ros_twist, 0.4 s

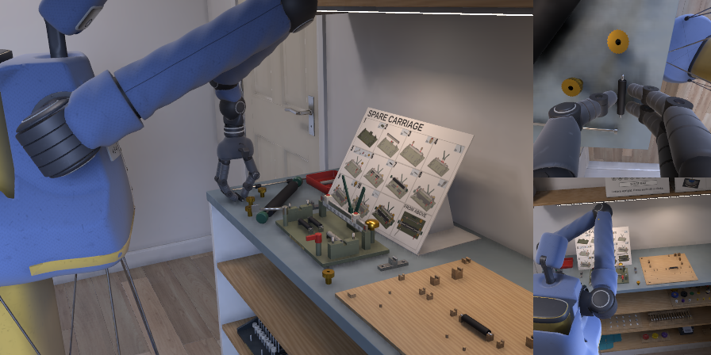R 472 229 23, 0 0 -100, -97 -24 0, 14, tips 0 -20 177, 15 17 178, -15 17 179. Base. Camera 323 -1454 597, 13 94 -30, 99 -15 -5

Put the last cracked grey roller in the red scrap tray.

twist: {linear: {x: 0.000, y: -0.001, z: 0.068}, angular: {x: 0.00, y: 0.00, z: 0.00}}
gripper: {position: 0.014}
thumb: {thumb_x: 0.000, thumb_y: 0.000, thumb_z: 0.000}
index: {index_x: 0.000, index_y: 0.000, index_z: 0.000}
middle: {middle_x: 0.000, middle_y: 0.000, middle_z: 0.000}
cmd_vel: {linear: {x: 0.000, y: 0.000}, angular: {z: 0.000}}
